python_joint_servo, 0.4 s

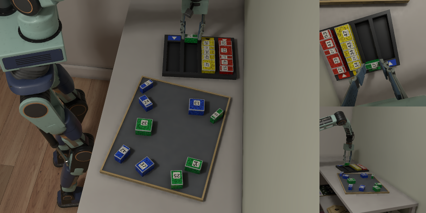R joints -143 -62 -124 89 -56 62 142, 584 -19 72, -1 0 -100, -95 30 0, 49. Torso joints 424. Base. Camera 113 -1249 1288, 17 59 -79, 97 -25 2
arm.servo_j([-2.498, -1.079, -2.160, 1.546, -0.985, 1.077, 2.476])
arm.gripper.move(0.049)
torso.move(0.424)
base.move(0.000, 0.000, 0.000)

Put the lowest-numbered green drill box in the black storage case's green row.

arm.servo_j([-2.511, -1.113, -2.187, 1.544, -1.013, 1.042, 2.489])
arm.gripper.move(0.043)
